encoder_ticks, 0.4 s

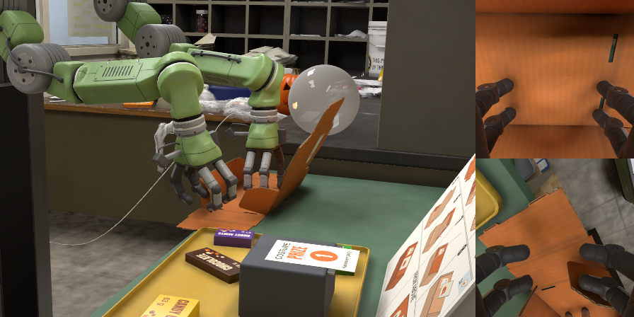R joints 3 -3 33 67 43 -104 -121, 535 -176 33, 18 17 -97, -87 49 -7, 47, tips 18 -32 131, 18 32 130, -18 33 131, -18 -32 131. L joints -17 25 17 44 30 -100 -44, 586 44 18, 6 -1 -100, 4 100 -1, 92, tips 19 54 147, 18 -54 147, -18 -54 146, -18 54 147. Torso joints 771. Base. Camera 935 -1198 369, -31 93 -22, 95 32 3
2081,2011,2420,2807,2538,861,676,47,18,-32,131,18,32,130,-18,33,131,-18,-32,131,1854,2333,2243,2551,2391,915,1542,92,19,54,147,18,-54,147,-18,-54,146,-18,54,147,771,0,0,2048

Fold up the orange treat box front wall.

2062,2028,2433,2770,2526,874,875,48,18,-32,131,18,32,130,-18,30,131,-18,-32,130,1845,2338,2230,2543,2363,933,1551,93,18,54,147,18,-55,148,-18,-55,146,-18,54,147,770,0,0,2048
